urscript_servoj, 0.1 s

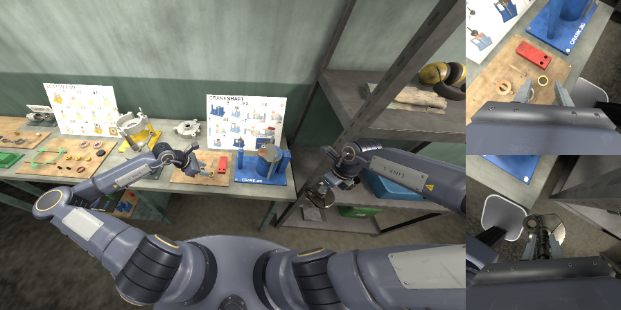R joints 71 13 62 117 143 -59 -22, 352 -333 442, 0 0 -100, 54 -84 1, 23. L joints 67 70 85 117 102 -57 -18, 453 165 376, 27 -53 -80, -89 -45 0, 47. Torso joints 554. Base. Head 4 51. Camera 49 5 997, 63 4 -78, 7 -100 0
servoj([1.2366, 0.2242, 1.0897, 2.0414, 2.4904, -1.0297, -0.3856]) # right
rq_move(201) # right
servoj([1.1703, 1.2281, 1.4829, 2.0366, 1.7885, -0.9910, -0.3103]) # left
rq_move(147) # left
set_torso([0.554])
set_base([0.000, 0.000, 0.0000])
set_head([0.0699, 0.8889])

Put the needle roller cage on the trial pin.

servoj([1.2406, 0.2129, 1.0963, 2.0368, 2.5018, -1.0381, -0.3931]) # right
rq_move(255) # right
servoj([1.1673, 1.2502, 1.4548, 2.0366, 1.7528, -0.9776, -0.3054]) # left
set_base([0.000, 0.000, 0.0001])
